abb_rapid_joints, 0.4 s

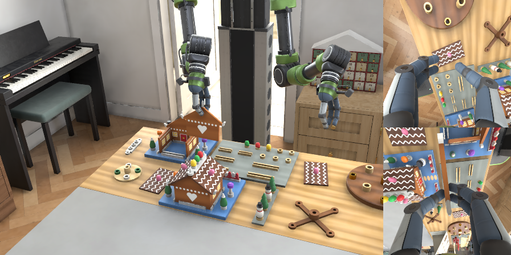R joints -31 27 101 -15 -91 -152, 576 56 252, -3 10 -100, -100 0 3, 2, tips 0 -10 144, 12 9 147, -12 9 146. L joints 45 5 121 36 -91 127, 449 489 204, 17 12 -98, 95 -29 12, 30, tips 0 24 145, 12 -23 146, -12 -24 147. Torso joints 655. Base. Camera 1863 635 951, -79 -39 -48, -41 91 -7
T_ROB_R: MoveAbsJ [-30.7,26.8,100.6,-14.8,-91.0,-152.2], vmax, fine, tool0;
T_ROB_R: g_MoveTo 2.2;
T_ROB_R: Set_thumb [0.0,-10.4,144.4];
T_ROB_R: Set_index [11.5,8.9,146.6];
T_ROB_R: Set_middle [-11.5,9.0,146.3];
T_ROB_L: MoveAbsJ [44.8,4.8,120.9,35.8,-90.9,127.3], vmax, fine, tool0;
T_ROB_L: g_MoveTo 30.3;
T_ROB_L: Set_thumb [0.0,24.0,145.0];
T_ROB_L: Set_index [11.5,-23.0,146.3];
T_ROB_L: Set_middle [-11.5,-23.7,146.8];
Set_torso [654.6];
Set_base [0.0,0.0,0.0];

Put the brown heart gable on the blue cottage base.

T_ROB_R: MoveAbsJ [-19.1,20.7,110.0,-8.7,-93.9,-162.5], vmax, fine, tool0;
T_ROB_R: g_MoveTo 0.0;
T_ROB_R: Set_thumb [0.0,7.2,135.8];
T_ROB_R: Set_index [11.5,-5.8,140.2];
T_ROB_R: Set_middle [-11.5,-4.9,139.5];
T_ROB_L: g_MoveTo 30.4;
T_ROB_L: Set_thumb [0.0,24.1,145.0];
T_ROB_L: Set_index [11.5,-22.4,146.2];
